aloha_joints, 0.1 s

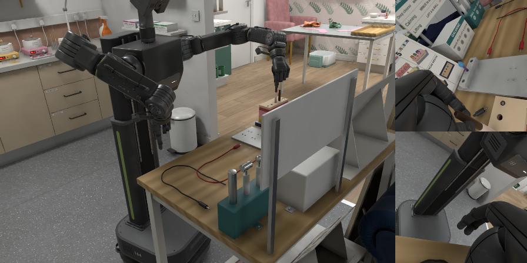R joints -26 124 4 105 149 -81 -129, 352 -351 994, 0 0 -100, -71 71 0, 64, tips 13 1 104, 20 77 105, 6 78 105, -8 34 55, -18 33 50. L joints 103 60 -98 97 111 -55 -22, 546 214 1040, 1 -4 -100, -57 82 -4, 0, tips 12 -28 104, 14 -45 106, 5 -38 52, -8 -34 48, -18 -35 43. Torso joints 701. Base. Camera 1017 -1103 1495, -51 75 -43, 84 53 -6
[1.798, 1.039, -1.711, 1.692, 1.942, -0.968, -0.382, 0.01, 0.012, -0.028, 0.104, 0.014, -0.045, 0.106, 0.005, -0.038, 0.052, -0.008, -0.034, 0.048, -0.018, -0.035, 0.043, -0.448, 2.167, 0.076, 1.841, 2.600, -1.410, -2.247, 0.79, 0.013, 0.001, 0.104, 0.020, 0.077, 0.105, 0.006, 0.078, 0.105, -0.008, 0.034, 0.055, -0.018, 0.033, 0.050, 0.701, 0.000, 0.000, 0.000]

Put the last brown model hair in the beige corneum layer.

[1.792, 1.041, -1.713, 1.694, 1.938, -0.961, -0.383, 0.00, 0.014, -0.040, 0.100, 0.016, -0.032, 0.101, 0.005, -0.037, 0.053, -0.008, -0.035, 0.048, -0.018, -0.034, 0.044, -0.448, 2.167, 0.076, 1.842, 2.600, -1.410, -2.247, 0.79, 0.013, 0.001, 0.104, 0.020, 0.077, 0.105, 0.006, 0.078, 0.105, -0.008, 0.034, 0.055, -0.017, 0.033, 0.049, 0.701, 0.000, 0.000, 0.000]
